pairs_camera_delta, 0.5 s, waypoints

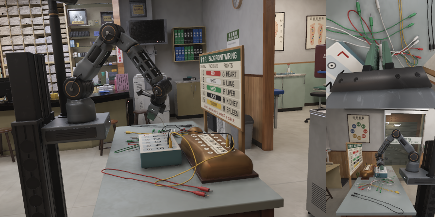R -58 38 1275, -29 69 66, 31 -58 75, 11. Base. Camera 390, -6 -98 -16

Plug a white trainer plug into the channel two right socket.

position x=+27 y=-23 z=-81 rotation rx=-7.8 ry=+8.4 rz=-36.5 grip=-11 | base forward=+0 left=+0 turn_left=+0.0
